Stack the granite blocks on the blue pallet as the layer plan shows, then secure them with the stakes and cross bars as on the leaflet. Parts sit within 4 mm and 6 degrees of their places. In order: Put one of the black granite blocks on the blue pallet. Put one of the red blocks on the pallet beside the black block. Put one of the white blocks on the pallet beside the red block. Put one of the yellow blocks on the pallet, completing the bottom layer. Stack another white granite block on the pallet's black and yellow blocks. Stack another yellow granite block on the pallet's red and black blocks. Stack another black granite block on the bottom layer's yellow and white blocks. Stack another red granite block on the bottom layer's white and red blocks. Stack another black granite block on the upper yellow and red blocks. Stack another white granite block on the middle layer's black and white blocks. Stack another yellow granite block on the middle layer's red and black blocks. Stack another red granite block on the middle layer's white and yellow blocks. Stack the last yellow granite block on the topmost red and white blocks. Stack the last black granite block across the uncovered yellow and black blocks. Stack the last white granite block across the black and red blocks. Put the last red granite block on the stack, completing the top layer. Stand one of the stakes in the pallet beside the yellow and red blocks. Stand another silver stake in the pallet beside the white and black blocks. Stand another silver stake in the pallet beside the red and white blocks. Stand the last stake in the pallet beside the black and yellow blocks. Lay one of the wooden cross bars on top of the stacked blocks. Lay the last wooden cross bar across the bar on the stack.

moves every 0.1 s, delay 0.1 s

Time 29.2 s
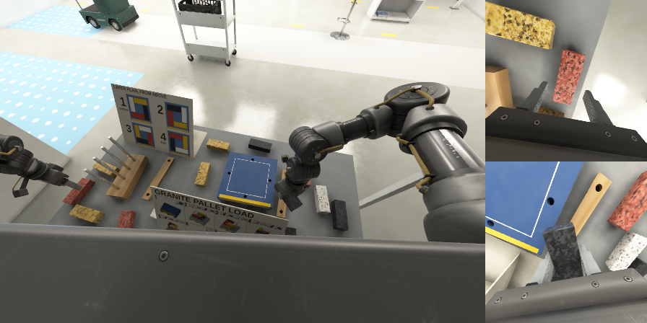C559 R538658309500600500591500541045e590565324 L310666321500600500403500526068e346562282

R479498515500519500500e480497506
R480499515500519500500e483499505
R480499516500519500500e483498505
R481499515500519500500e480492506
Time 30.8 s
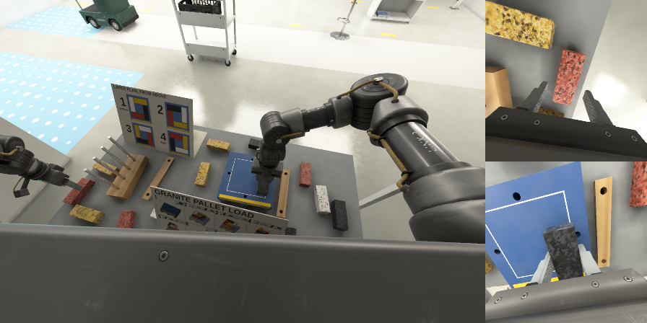C559 R519661323500600500598500479045e574565328 L310669322500600500403500526068e348565284

R498511504 L500525501
R498506503 L500521500
R498502501 L500514499
R499500500 L500506499
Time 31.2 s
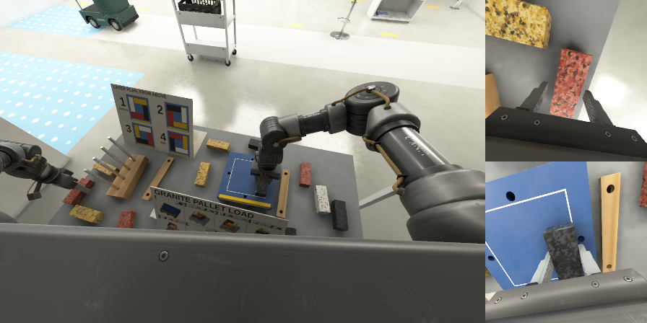C559 R519665324500600500598500479045e573568327 L310679322500600499404501527068e351573287

hold
hold
R501500500500500500513 L500500500500500500460
L500500500500500500460
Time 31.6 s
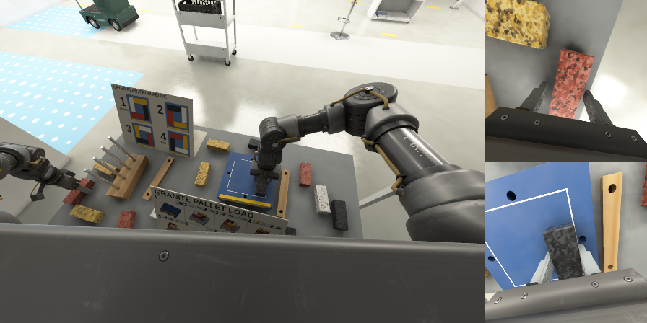C559 R518666325500600500598500479045e572568327 L310680322500600499404500526068e352574288

L500500500500500500460
hold
L501500500500500500460
L500500500500500500490
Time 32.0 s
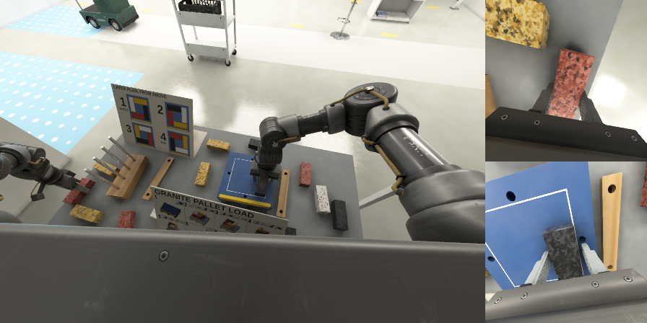C559 R518666325500600500598500479058e572568327 L310680322500600499404500526045e352574288

R500499500 L501498499500500500490
R500493500 L502493499500500500490
R500486499 L503484498
R502475498e502480503 L509470493
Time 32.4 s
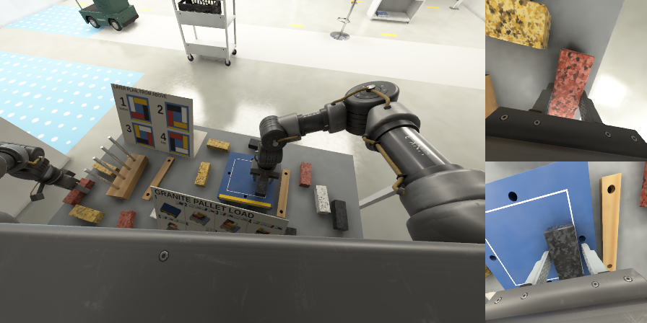C559 R519663325500600500598500479058e573566327 L311677321500600499404500526045e350571285

R504469495500498500510e504475503 L518460486
R510473487500494500500e509477502 L528463478
R518483479500490500500e515488499 L536474472
R527491474500486500500e523494497 L542484468
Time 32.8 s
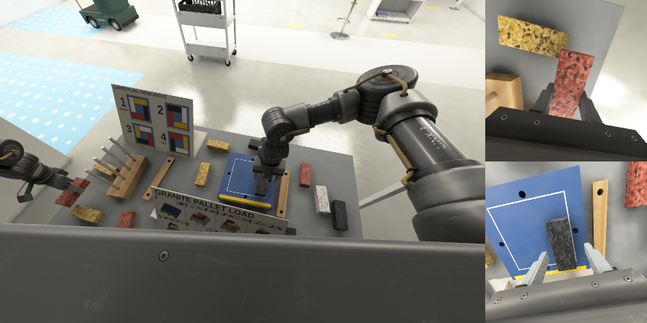C559 R522653320500600500599500487068e577558329 L321665313500600500404500526045e341557269

R535495472500482500500e530495495 L546490468
R541500473500481500500 L549494468
R543502477500481500500 L550494472
R545505480499481500500 L552496477
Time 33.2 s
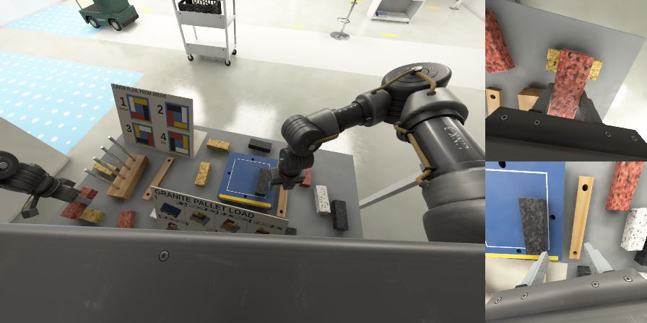C559 R538652309500600501599500514068e591557325 L340662300500600500404500526045e337553253

R546506482499481500500 L555496484
R547507484500481500500 L556496495
R547507485500482500500 L556496505
R547507484500482500500e548502469 L554496515500501500500e508505539
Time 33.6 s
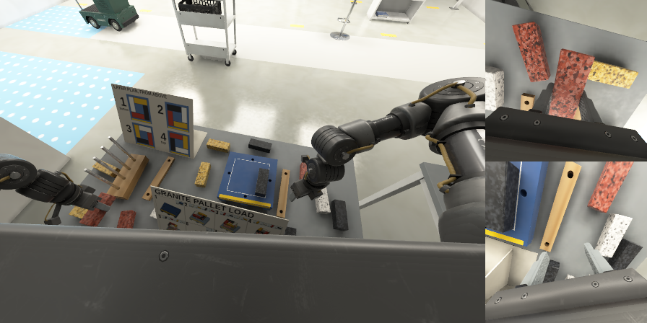C559 R557654302499600500591501541068e612560315 L363660297500600500403500526045e337554256

R546508483500481500500 L552496522500502500500e512504551
R545508482500481500500 L548495530500507500500e515503555
R544508478500481500500 L546496533499512500500
R542507474500481500500 L544496536500516500500
